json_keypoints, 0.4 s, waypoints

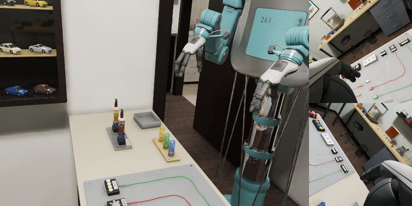R 370 -176 368, 0 0 -100, 100 0 0, 96, tips 15 -12 123, 23 105 124, 5 106 125. L 402 163 356, 0 0 -100, -100 0 0, 96, tips 15 12 123, 21 -106 124, 4 -106 125. Base. Camera 1147 507 645, -61 -69 -38, -76 64 6
{"right": {"points": [370.0, -176.0, 488.4, 312.0, -176.1, 368.4, 428.0, -176.1, 368.4], "thumb": [15.1, -12.0, 123.1], "index": [22.8, 105.4, 124.3], "middle": [5.5, 106.3, 125.3]}, "left": {"points": [402.1, 162.6, 475.5, 344.1, 162.6, 355.5, 460.1, 162.6, 355.5], "thumb": [15.1, 12.0, 123.1], "index": [21.2, -105.7, 124.2], "middle": [4.1, -106.2, 125.3]}, "base": [0.0, 0.0, 0.000]}

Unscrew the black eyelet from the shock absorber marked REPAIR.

{"right": {"points": [388.7, -195.7, 490.4, 335.9, -192.5, 370.4, 441.4, -198.9, 370.4], "thumb": [15.1, -3.0, 124.1], "index": [23.3, 92.5, 125.3], "middle": [6.2, 96.3, 125.3]}, "base": [-0.1, -0.2, 0.000]}
